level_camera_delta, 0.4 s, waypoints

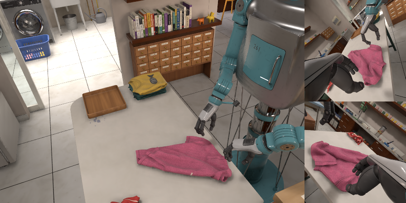R 202 813 804, 2 99 -10, -85 -3 -53, 40, tips 15 19 124, 21 74 125, 4 74 125. L 278 759 588, -9 100 4, 89 10 -44, 36, tips 15 -22 124, 21 -72 126, 4 -73 125. Base. Camera 899, -4 61 79, 100 7 0

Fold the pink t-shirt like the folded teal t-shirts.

R506535487497505494499t500500500i500500500m500500500 L486519521500558499502t500501500i500499500m500500500 B500500500
